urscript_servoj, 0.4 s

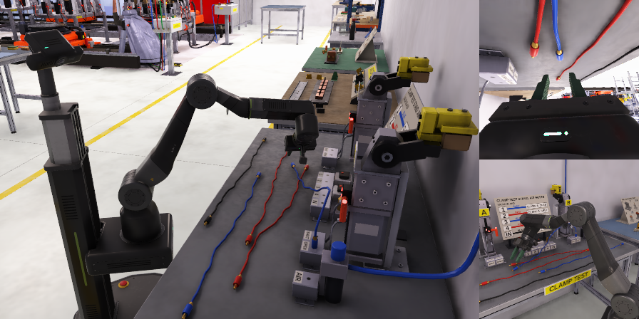R joints 2 42 54 45 85 87, 668 86 919, 5 70 -71, -100 7 0, 40. Torso joints 271. Base. Camera 249 -1301 1548, 13 90 -42, 99 -14 -1
servoj([0.0426, 0.7245, 0.9375, 0.7884, 1.4825, 1.5250])
rq_move(163)
set_torso([0.271])
set_base([0.000, 0.000, 0.0000])

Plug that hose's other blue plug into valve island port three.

servoj([0.0288, 0.7444, 1.0159, 0.7538, 1.3899, 1.4841])
rq_move(196)
set_base([0.000, 0.000, -0.0001])
